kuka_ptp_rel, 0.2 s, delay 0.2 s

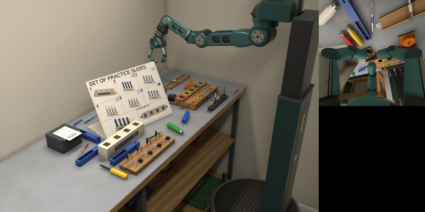R joints 5 71 39 29 -89 149, 676 13 181, -22 10 -97, -81 -58 12, 23, tips 0 -20 137, 17 10 137, -17 10 137. Torso joints 666. Base. Camera -468 1647 922, 51 -72 -46, -82 -57 -2

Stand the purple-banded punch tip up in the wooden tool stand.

GRIP(22.9)
SET_torso({t1 -20.0})
